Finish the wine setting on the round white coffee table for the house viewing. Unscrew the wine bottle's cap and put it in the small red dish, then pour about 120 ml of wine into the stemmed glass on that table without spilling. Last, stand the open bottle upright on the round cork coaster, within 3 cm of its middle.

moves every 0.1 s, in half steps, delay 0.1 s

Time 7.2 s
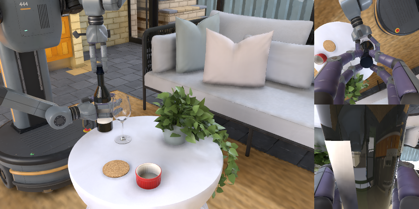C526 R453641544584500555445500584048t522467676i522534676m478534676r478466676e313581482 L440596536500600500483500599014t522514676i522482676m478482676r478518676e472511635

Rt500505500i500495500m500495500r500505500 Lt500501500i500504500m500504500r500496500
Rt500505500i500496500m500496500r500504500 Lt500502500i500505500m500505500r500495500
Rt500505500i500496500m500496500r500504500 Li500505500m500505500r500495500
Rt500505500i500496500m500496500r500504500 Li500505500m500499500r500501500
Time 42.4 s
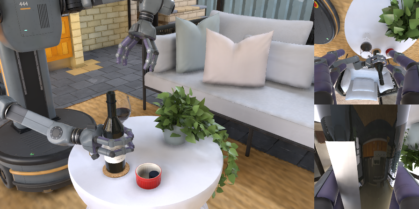C526 R476639459597500478522500597000t522491672i522509671m478508670r478491671e321624528 L477592533476591465582500443119t522569676i522431676m478431676r478570676e476530661

Rt500497500i500503500m500503500r500498500
Rt500483502i500517503m500517503r500484503
Rt500470502i500532504m500532504r500469504
Rt500465502i500540504m500540504r500457503
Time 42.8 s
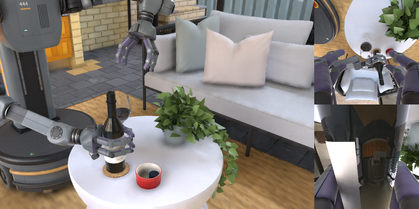C526 R476640459597500478522500597013t522484673i522516671m478515671r478484672e321624528 L477592533476591465582500443119t522569676i522431676m478431676r478570676e476530661

R500502500500500500500t500471501i500532502m500532502r500467502
Rt500482501
Rr500494500
Rm500503500r500499500
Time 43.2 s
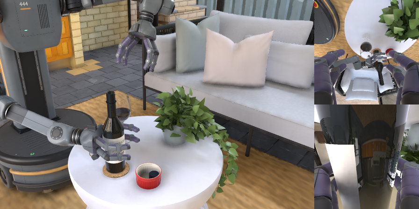C526 R476640459597500478522500597093t522445676i522556676m478556676r478443676e321624528 L477592533476591465582500443119t522569676i522431676m478431676r478570676e476530661

hold
hold
hold
R497502500
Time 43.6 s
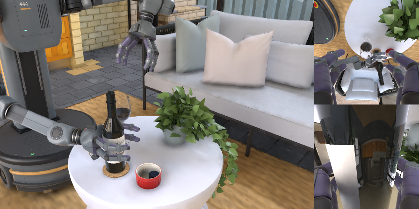C526 R476640459597500478522500597097t522442676i522558676m478558676r478442676e321624528 L477592533476591465582500443119t522569676i522431676m478431676r478570676e476530661

R494502500
R494502500
R493502501
R491502502
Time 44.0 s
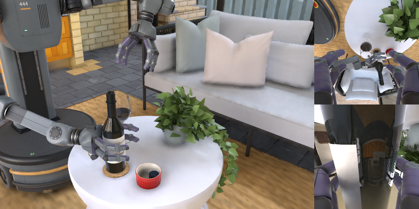C526 R475640459597500478522500597097t522442676i522558676m478558676r478442676e320624528 L477592533476591465582500443119t522569676i522431676m478431676r478570676e476530661

R487502503
R481500503
R468498506
R455494510
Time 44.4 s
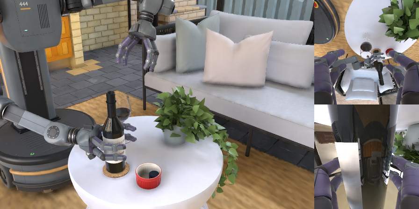C526 R472640460597500478522500597097t522442676i522558676m478558676r478442676e317625528 L477592533476591465582500443119t522569676i522431676m478431676r478570676e476530661

R437494513
R424492516
R414488520
R411480520
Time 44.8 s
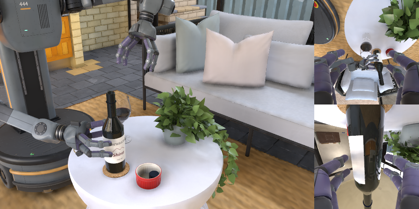C526 R459638463597501477523500597097t522442676i522558676m478558676r478442676e303626530 L477592533476591465582500443119t522569676i522431676m478431676r478570676e476530661

R417474517
R425470515
R438470512
R453474510
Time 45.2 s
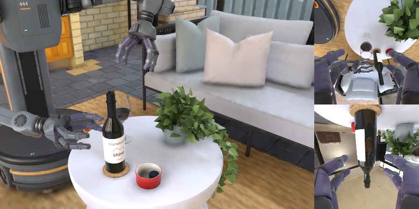C526 R440632467597501477523500597097t522442676i522558676m478558676r478442676e283623534 L477592533476591465582500443119t522569676i522431676m478431676r478570676e476530661

R468484506
R481492503
R493496501
hold
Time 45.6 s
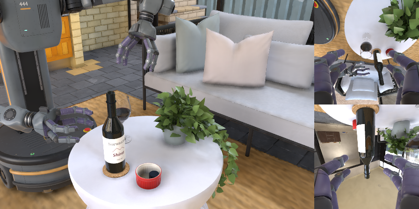C526 R433628468597500478522500597097t522442676i522558676m478558676r478442676e275621535 L477592533476591465582500443119t522569676i522431676m478431676r478570676e476530661

hold
hold
hold
hold
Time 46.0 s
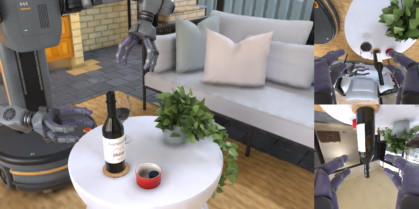C526 R432628469597500478522500597097t522442676i522558676m478558676r478442676e275621535 L477592533476591465582500443119t522569676i522431676m478431676r478570676e476530661

R499504498
hold
hold
hold
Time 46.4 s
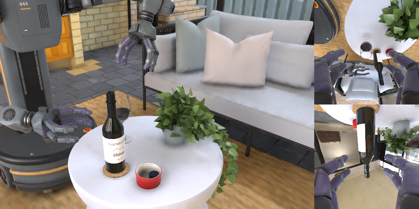C526 R432628468597500478522500597097t522442676i522558676m478558676r478442676e275621535 L477592533476591465582500443119t522569676i522431676m478431676r478570676e476530661

hold
hold
hold
hold
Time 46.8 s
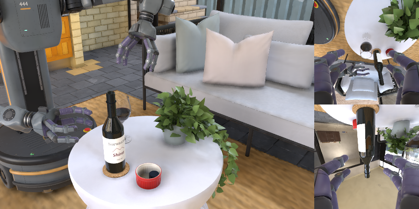C526 R432628468597500478522500597097t522442676i522558676m478558676r478442676e275621535 L477592533476591465582500443119t522569676i522431676m478431676r478570676e476530661

hold
hold
hold
hold
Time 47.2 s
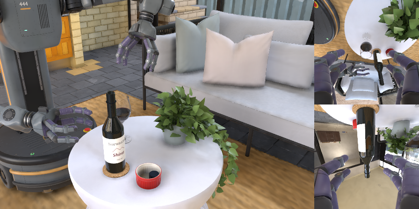C526 R432628468597500478522500597097t522442676i522558676m478558676r478442676e275621535 L477592533476591465582500443119t522569676i522431676m478431676r478570676e476530661

hold
hold
hold
hold
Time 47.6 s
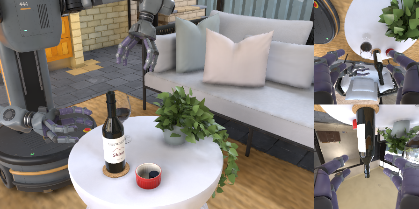C526 R432628468597500478522500597097t522442676i522558676m478558676r478442676e275621535 L477592533476591465582500443119t522569676i522431676m478431676r478570676e476530661

done
